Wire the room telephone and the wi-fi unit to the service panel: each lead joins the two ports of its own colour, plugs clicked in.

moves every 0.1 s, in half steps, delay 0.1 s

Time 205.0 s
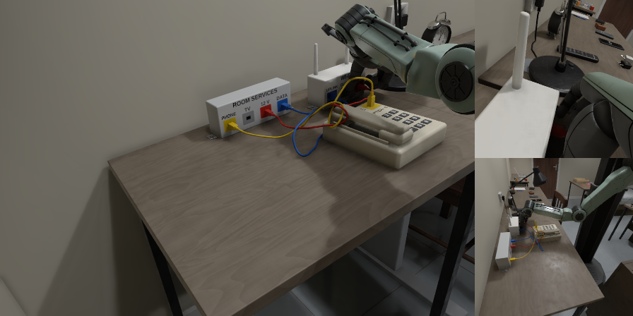C531 R579598492486595528589500545039t518516641i520595639m508552589r486548579e585550376

Rt500497505
Rt500497502
Rt499498500
Rt504498500
Rt504499499
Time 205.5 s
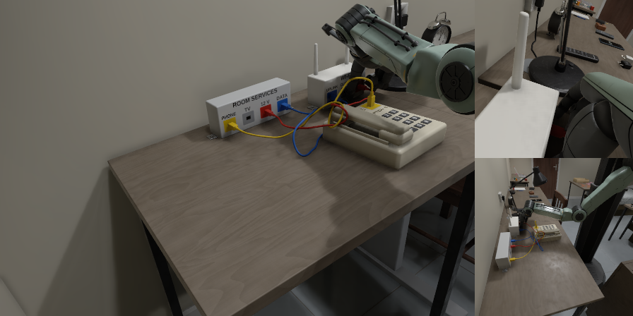C531 R579598492486595528589500545045t517512648i519601649m508552589r486548579e585550376

R500492498t506499500
R501480496t505499500
R504460491t505499500
R506438485
R507414479
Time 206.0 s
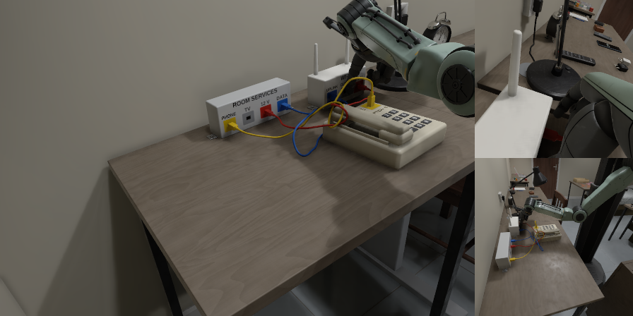C531 R579592490486595528589500545046t522511648i519601649m508552589r486548579e586550375

R506392475502502500500t498500500
R505384472t496501500
R504390474498500500500
R505412481
R503442488
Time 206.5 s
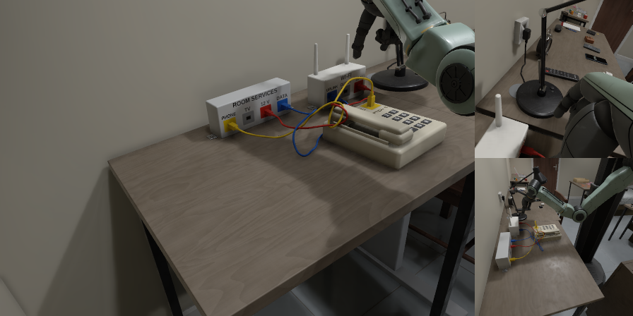C531 R581564484486595529589500545046t520511648i519601649m508552589r486548579e585550375

R501468494
R500486498498500500500
hold
hold
hold
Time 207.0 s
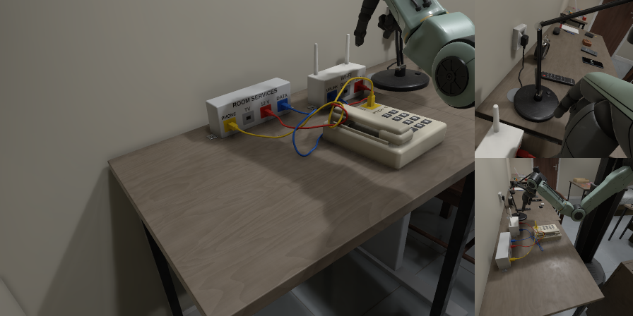C531 R581558482486595528589500545046t520512648i519601649m508552589r486548579e584548378

hold
hold
hold
hold
hold
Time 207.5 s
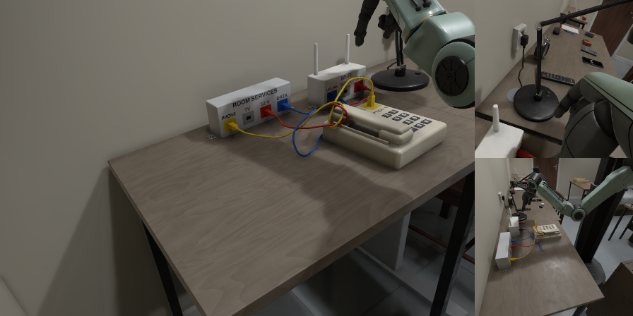C531 R581558482486595528589500545046t520512648i519601649m508552589r486548579e584548378

hold
hold
hold
hold
hold
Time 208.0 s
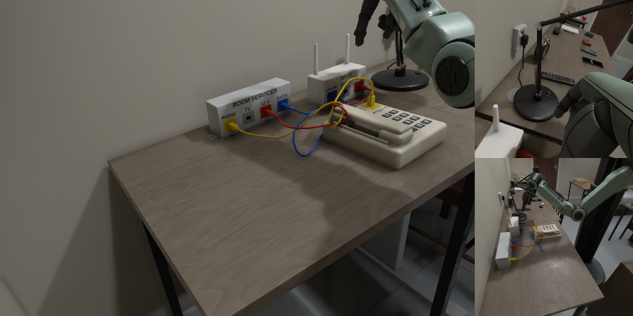C531 R581558482486595528589500545046t520512648i519601649m508552589r486548579e584548378

done
